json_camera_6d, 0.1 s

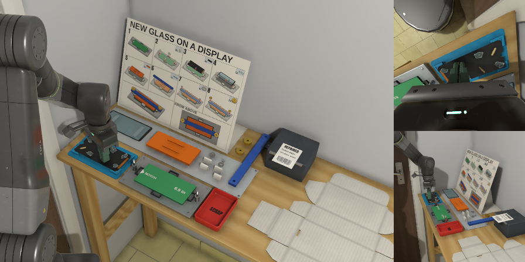R -271 75 1395, -2 72 69, -62 -55 56, 3. Camera 1051, 2 -72 -69
{"arm": {"position": [-0.271, 0.075, 1.395], "rotation": [-0.783, 0.416, -0.463, -0.622, -0.552, 0.555], "gripper": 0.003}}

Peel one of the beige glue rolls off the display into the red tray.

{"arm": {"position": [-0.259, 0.060, 1.370], "rotation": [-0.783, 0.418, -0.461, -0.622, -0.554, 0.553], "gripper": 0.000}}
